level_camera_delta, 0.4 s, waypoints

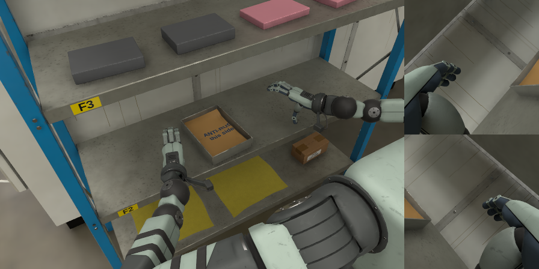R 218 673 822, -56 75 36, -58 -66 47, 81, tips 13 -31 89, 18 110 89, 3 111 91, -11 111 88. L -110 674 627, -6 75 66, 12 66 -74, 81, tips 12 31 89, 18 -110 89, 3 -110 91, -11 -111 88. Camera 1336, -4 69 72, 100 6 0

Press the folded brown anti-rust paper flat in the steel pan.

done
